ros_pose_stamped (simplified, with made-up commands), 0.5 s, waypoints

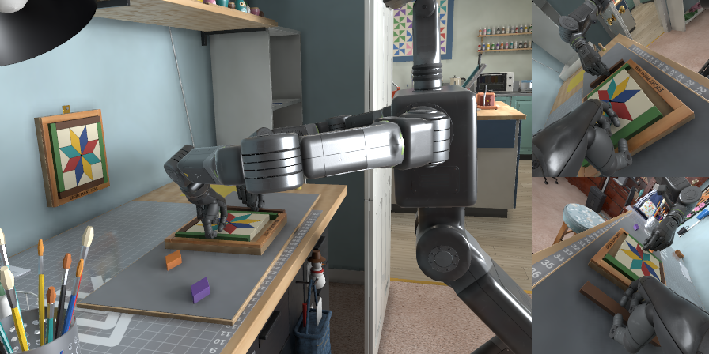R 475 -107 892, 0 0 -100, 4 100 0, 6, tips 18 31 107, 18 61 108, 7 44 65, -10 41 58, -21 41 52. L 495 167 913, 0 0 -100, 0 100 0, 12, tips 18 -28 106, 18 -66 108, 6 -44 65, -10 -42 58, -22 -41 52. Base. Camera 56 1191 1302, 28 -93 -22, -96 -28 -4
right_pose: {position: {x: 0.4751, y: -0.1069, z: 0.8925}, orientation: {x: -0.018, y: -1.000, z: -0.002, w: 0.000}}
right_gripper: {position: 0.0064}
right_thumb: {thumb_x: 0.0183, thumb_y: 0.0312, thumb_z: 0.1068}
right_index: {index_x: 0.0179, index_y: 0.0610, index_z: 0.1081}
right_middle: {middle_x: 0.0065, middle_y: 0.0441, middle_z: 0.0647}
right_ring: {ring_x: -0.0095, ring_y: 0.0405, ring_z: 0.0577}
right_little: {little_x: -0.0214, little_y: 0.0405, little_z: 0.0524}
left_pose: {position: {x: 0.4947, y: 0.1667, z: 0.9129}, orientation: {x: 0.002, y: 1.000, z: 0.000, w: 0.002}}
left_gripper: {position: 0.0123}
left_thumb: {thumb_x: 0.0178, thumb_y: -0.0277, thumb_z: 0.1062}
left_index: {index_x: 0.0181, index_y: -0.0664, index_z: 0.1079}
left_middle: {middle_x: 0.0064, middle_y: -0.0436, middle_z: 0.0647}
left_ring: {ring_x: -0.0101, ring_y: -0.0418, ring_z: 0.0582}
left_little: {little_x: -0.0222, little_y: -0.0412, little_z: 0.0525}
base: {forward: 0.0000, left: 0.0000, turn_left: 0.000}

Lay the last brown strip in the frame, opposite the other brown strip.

right_pose: {position: {x: 0.4606, y: -0.0690, z: 0.9413}, orientation: {x: -0.161, y: -0.987, z: -0.003, w: 0.001}}
right_gripper: {position: 0.0000}
right_thumb: {thumb_x: 0.0183, thumb_y: 0.0402, thumb_z: 0.1020}
right_index: {index_x: 0.0202, index_y: 0.0513, index_z: 0.1033}
right_middle: {middle_x: 0.0065, middle_y: 0.0452, middle_z: 0.0622}
right_ring: {ring_x: -0.0105, ring_y: 0.0417, ring_z: 0.0565}
right_little: {little_x: -0.0213, little_y: 0.0413, little_z: 0.0515}
left_pose: {position: {x: 0.4819, y: 0.2215, z: 0.9600}, orientation: {x: -0.098, y: 0.995, z: 0.000, w: 0.002}}
left_gripper: {position: 0.0456}
left_thumb: {thumb_x: 0.0155, thumb_y: -0.0056, thumb_z: 0.1226}
left_index: {index_x: 0.0156, index_y: -0.0895, index_z: 0.1237}
left_middle: {middle_x: 0.0064, middle_y: -0.0434, middle_z: 0.0735}
left_ring: {ring_x: -0.0101, ring_y: -0.0417, ring_z: 0.0632}
left_little: {little_x: -0.0212, little_y: -0.0391, little_z: 0.0579}
base: {forward: 0.0001, left: 0.0000, turn_left: 0.000}
